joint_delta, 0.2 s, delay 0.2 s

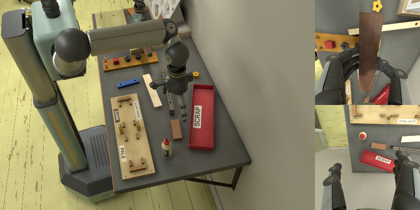R joints -3 136 0 101 -74 45 19, 416 -512 308, 0 0 -100, 0 100 0, 126, tips 0 -75 145, 23 74 147, 0 74 147, -23 74 147. L joints 125 30 -115 118 -70 23 -9, 458 129 171, 1 0 -100, 100 -9 1, 34, tips 0 26 144, 23 -26 147, 0 -26 146, -23 -26 146. Torso joints 725. Base. Camera 164 -1179 1132, 17 63 -76, 95 -31 -5

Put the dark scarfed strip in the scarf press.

R499499500500501498501500 L515546501572500497514485t500477492i500513497m500513496r500513496 T501 B500500500
